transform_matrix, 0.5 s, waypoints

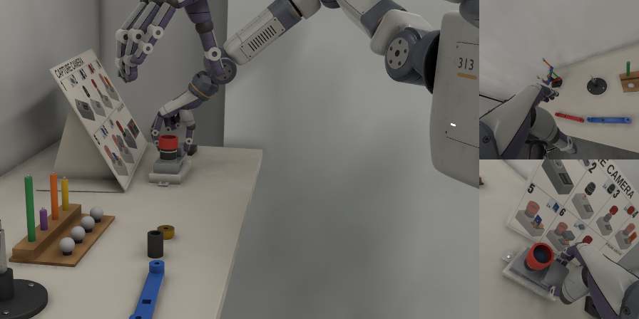R 375 -698 66, 0 1 -100, 85 -53 0, 46, tips 15 17 124, 24 77 125, 6 77 125, -10 43 56, -22 41 51. L 624 -38 346, 0 0 -100, -100 0 0, 96, tips 15 12 123, 21 -106 124, 4 -106 125, -13 -107 122, -28 -104 102. Camera 889 675 447, -43 -86 -27, -90 44 4
right matrix: 0.534 0.846 0.003 0.375 0.846 -0.534 0.007 -0.698 0.008 -0.001 -1.000 0.066; gripper: 0.046; thumb: 0.015 0.017 0.124; index: 0.024 0.077 0.125; middle: 0.006 0.077 0.125; ring: -0.010 0.043 0.056; little: -0.022 0.041 0.051
left matrix: 0.001 -1.000 0.000 0.624 -1.000 -0.001 0.000 -0.038 0.000 0.000 -1.000 0.346; gripper: 0.096; thumb: 0.015 0.012 0.123; index: 0.021 -0.106 0.124; middle: 0.004 -0.106 0.125; ring: -0.013 -0.107 0.122; little: -0.028 -0.104 0.102

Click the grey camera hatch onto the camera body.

right matrix: 0.534 0.846 0.003 0.375 0.846 -0.534 0.006 -0.698 0.006 0.000 -1.000 0.054; gripper: 0.031; thumb: 0.018 0.056 0.111; index: 0.021 0.057 0.121; middle: 0.005 0.057 0.119; little: -0.021 0.041 0.052
